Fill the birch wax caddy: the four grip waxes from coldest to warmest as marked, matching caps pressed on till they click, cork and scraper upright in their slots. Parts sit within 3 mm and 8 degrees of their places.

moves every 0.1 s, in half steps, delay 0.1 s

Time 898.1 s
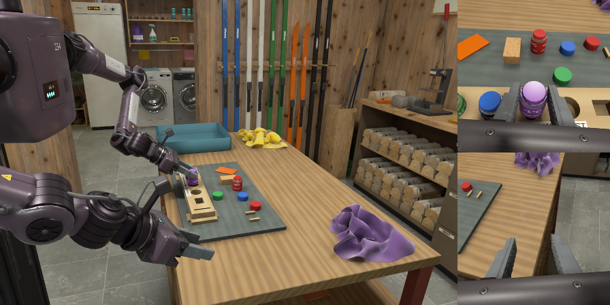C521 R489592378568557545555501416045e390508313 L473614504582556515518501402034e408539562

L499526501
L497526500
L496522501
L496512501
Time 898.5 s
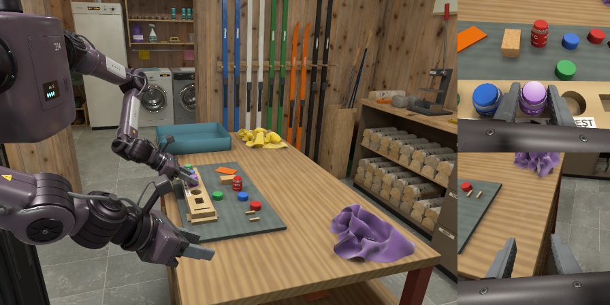C521 R489592378568557545555501416045e390508313 L473620504582555515518501402034e409543560

hold
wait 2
L499500501501500499514
L499500501501500499511
hold
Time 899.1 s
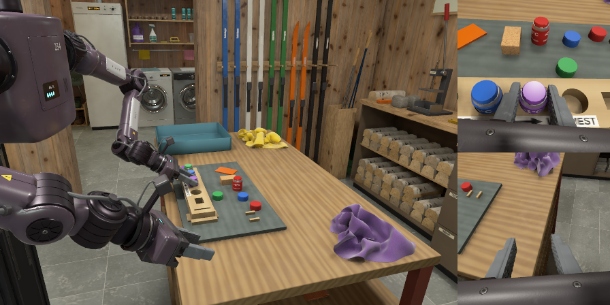C521 R489592378568557545555501416045e390508313 L473621504582555516518501402034e409543559

hold
hold
L497498500
L497496500
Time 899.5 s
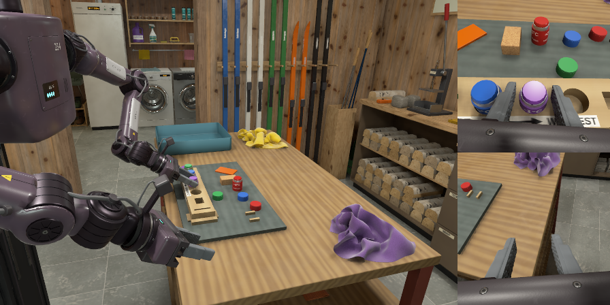C521 R489592378568557545555501416045e390508313 L473621504582555516518501402045e409543559

L490490498
L489480499500502500500
L504468502499506501500
L531464504499512499503
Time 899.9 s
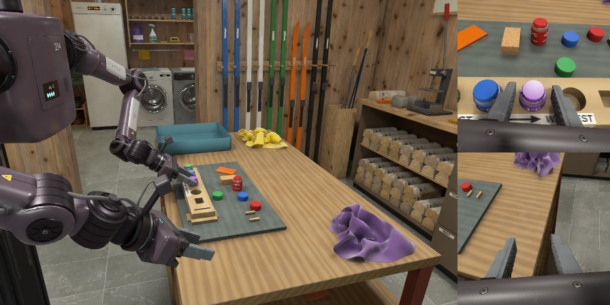C521 R489592378568557545555501416045e390508313 L472618504582555515517501401045e408540561

L562474509499518499500
L586486514500522500505
L594492517500522503500
L594494517500522503500
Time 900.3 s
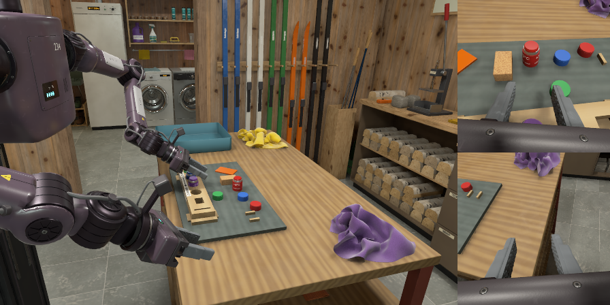C521 R489592378568557545555501416045e390508313 L488613506584555503503501400050e405531566

L587494515499522501500
L574494513499518501500
L552494510499512501500
L529496506500508500504
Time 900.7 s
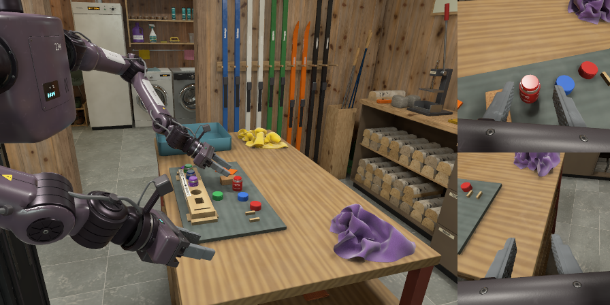C521 R489592378568557545555501416045e390507313 L505612509583556492490501401050e408529566

L511496503500504500500
hold
hold
L497500500500500500497
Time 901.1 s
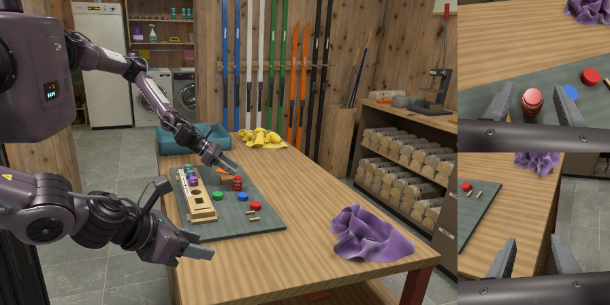C521 R489592378568557545555501416045e390507313 L509612509582556489486500401054e409529566

hold
hold
hold
L501508499
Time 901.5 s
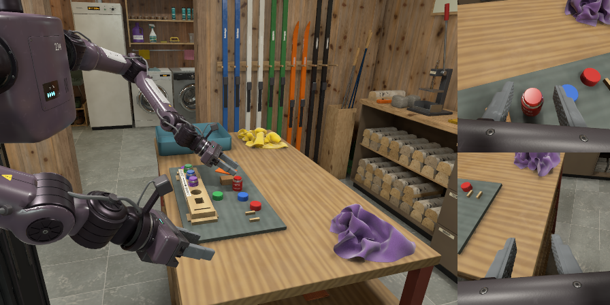C521 R489592378568557545555501416045e390507313 L509612509582556489486500401051e409529566

L506520497
L510534499
L513542499
L510536499
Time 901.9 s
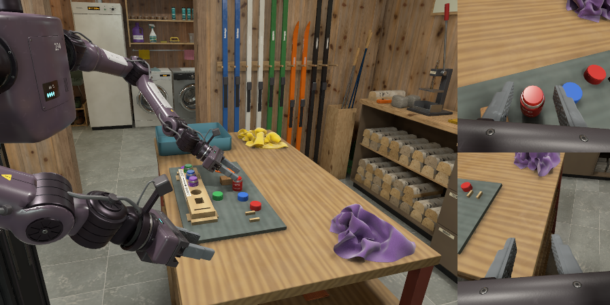C521 R489592378568557545555500416045e390507313 L511618509582556489486500401051e411532564

L506524500
L503510500
L497502500
hold
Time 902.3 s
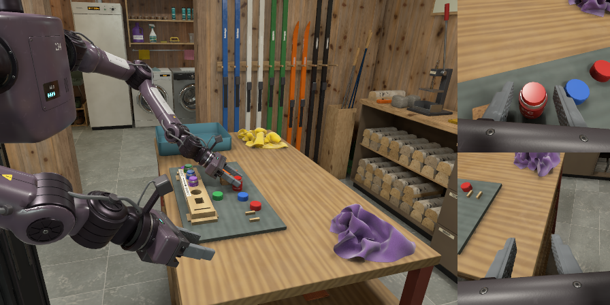C521 R489592378568557545555501416045e390507313 L513623509582556489486500401051e414535561

L497498503500500500460
L499498501500500500460
L499498501500500500460
hold
hold
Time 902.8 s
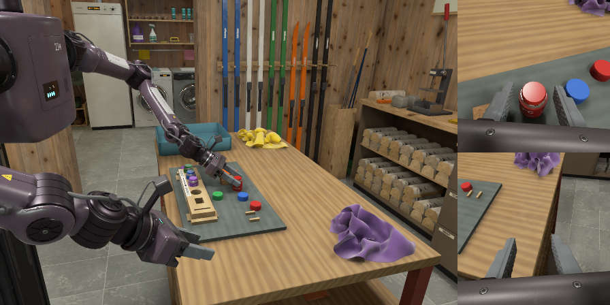C521 R489592378568557545555501416045e390507313 L513623509582556489486500401046e414535561

L497498500500500500461
hold
hold
L499496501
L499486501
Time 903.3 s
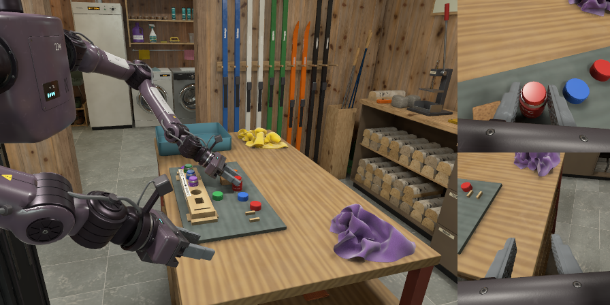C521 R489592378568557545555501416045e390507313 L513623509582556489486500401034e414535561

L496470498
L481450491500498500500
L460440480500496500500e482472519
L435456467500492500500
